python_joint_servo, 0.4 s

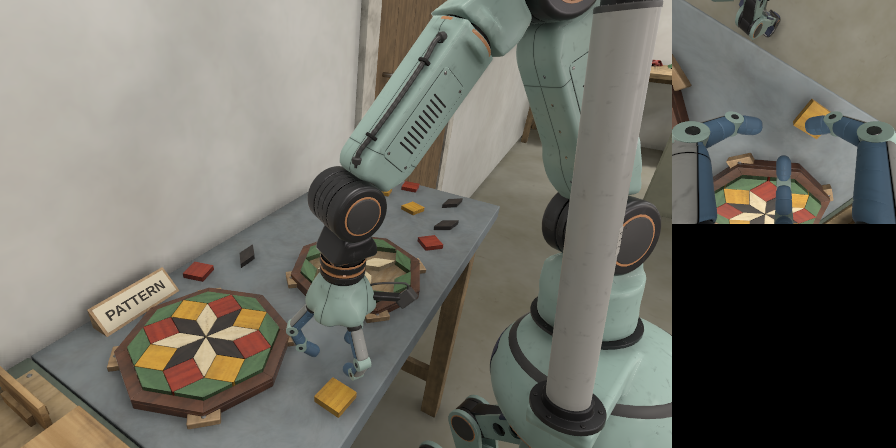R joints -65 17 121 -15 39 -27, 154 369 45, 1 0 -100, -24 97 0, 52, tips 0 -34 135, 29 17 136, -30 17 136. Torso joints 216. Base. Camera -164 699 525, 62 -61 -49, -69 -72 3
arm.servo_j([-1.135, 0.293, 2.107, -0.260, 0.677, -0.476])
arm.gripper.move(0.052)
arm.move_thumb(0.000, -0.034, 0.135)
arm.move_index(0.029, 0.017, 0.136)
arm.move_middle(-0.030, 0.017, 0.136)
torso.move(0.216)
base.move(0.000, 0.000, 0.000)

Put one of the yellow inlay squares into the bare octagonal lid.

arm.servo_j([-1.219, 0.392, 2.053, -0.273, 0.642, -0.516])
arm.move_thumb(0.000, -0.033, 0.135)
arm.move_index(0.030, 0.017, 0.136)
